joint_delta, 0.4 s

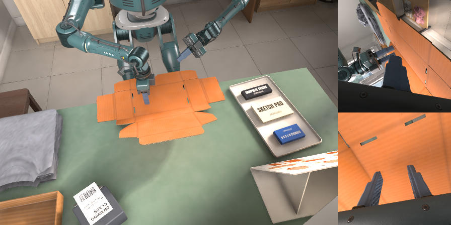R joints 86 18 -93 77 85 -82 -21, 528 -52 783, 4 3 -100, -99 16 -4, 44. L joints 12 75 -46 133 108 -9 -2, 357 123 813, 45 -84 -31, 43 50 -75, 0. Torso joints 267. Base. Camera 1289 -56 1617, -62 7 -78, 18 98 -5

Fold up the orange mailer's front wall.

R497489498470505494430500 L478448470509088505825501 B500500500
